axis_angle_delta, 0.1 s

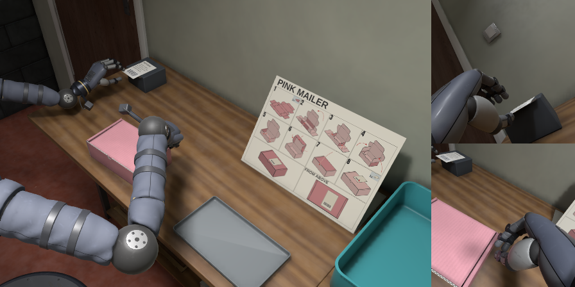R 555 -160 920, -9 37 -93, 97 24 0, 3, tips 15 38 124, 23 56 125, 6 56 125, -10 40 66, -21 39 59. L 741 306 875, 91 -2 -41, -41 1 -91, 26, tips 15 -27 124, 21 -67 125, 4 -68 125, -13 -68 121, -27 -70 109. Base. Camera 41 -922 1750, 52 53 -67, 71 -71 0

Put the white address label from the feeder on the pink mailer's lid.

right position: 0.0 0.0 0.0; gripper: 0.3; thumb: 0.0 0.0 0.0; index: 0.0 0.0 0.0; middle: 0.0 0.0 0.0; ring: 0.1 0.0 0.0; little: 0.0 0.0 0.1
left position: 0.9 -0.1 -1.0; rotation: 0.00 0.02 1.00 0.5; gripper: 2.6; thumb: 0.0 0.0 0.0; index: 0.0 0.0 0.0; middle: 0.0 0.0 0.0; ring: 0.0 -0.1 0.0; little: 0.0 0.0 0.0
base: 0.0 0.0 0.0
